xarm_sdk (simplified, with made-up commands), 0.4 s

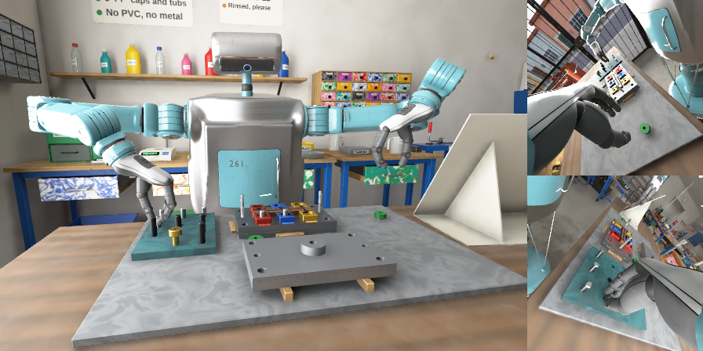R 415 -239 930, 0 0 -100, 26 97 0, 5, tips 15 36 125, 25 56 126, 7 56 126. L 429 306 1035, 0 0 -100, -8 100 0, 41, tips 15 -18 124, 23 -74 126, 7 -74 125. Base. Camera 1033 -118 1136, -96 18 -19, 18 98 0
right.set_servo_cartesian([415.2, -239.4, 930.2, 179.9, 0.2, 165.2])
right.set_gripper_position(47)
right.move_thumb(15.0, 35.7, 124.8)
right.move_index(24.6, 55.7, 126.5)
right.move_middle(6.8, 56.3, 126.1)
left.set_servo_cartesian([429.0, 305.7, 1035.0, -179.7, -0.1, -175.1])
left.set_gripper_position(362)
left.move_thumb(15.3, -18.5, 124.3)
left.move_index(23.4, -74.5, 125.6)
left.move_middle(6.8, -74.3, 125.1)
base.move(0.0, 0.0, 0.0)

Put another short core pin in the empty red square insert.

right.set_servo_cartesian([415.1, -239.5, 942.3, 179.9, 0.2, 165.2])
right.set_gripper_position(0)
right.move_thumb(15.8, 44.8, 121.5)
right.move_index(22.6, 51.4, 123.7)
right.move_middle(5.8, 51.4, 122.8)
left.move_thumb(14.6, -17.7, 124.3)
left.move_index(23.4, -74.4, 125.6)
left.move_middle(6.8, -74.4, 125.1)
base.move(0.1, 0.0, 0.0)
